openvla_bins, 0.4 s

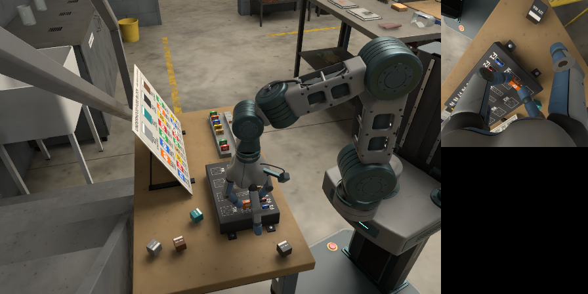R 74 146 875, 5 78 62, -98 16 -12, 23, tips 0 -20 156, 97 0 156, 0 22 157, -97 0 155. Base. Camera 745, -5 -78 -62

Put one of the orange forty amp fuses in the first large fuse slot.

129 131 131 128 128 128 12 128 128 128 128 128 128 128 127 127 128 128 129 128 128 128
